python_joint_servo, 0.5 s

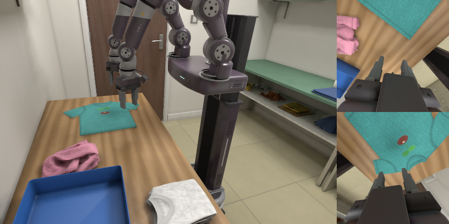R joints 6 27 25 106 1 21 -72, 410 -225 939, 0 0 -100, 91 -41 0, 50. L joints -17 24 30 101 -1 25 -48, 406 87 950, 0 1 -100, -91 -41 -1, 50. Torso joints 769. Base. Camera 553 886 1326, -35 -82 -45, -93 36 5
right.servo_j([0.104, 0.477, 0.437, 1.854, 0.009, 0.375, -1.263])
right.gripper.move(0.050)
left.servo_j([-0.292, 0.413, 0.518, 1.769, -0.021, 0.440, -0.836])
left.gripper.move(0.050)
torso.move(0.769)
base.move(0.000, 0.000, 0.000)

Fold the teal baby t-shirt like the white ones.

right.servo_j([0.209, 0.597, 0.451, 1.759, -0.002, 0.339, -1.569])
right.gripper.move(0.047)
left.servo_j([-0.398, 0.559, 0.530, 1.652, -0.021, 0.394, -0.941])
left.gripper.move(0.047)
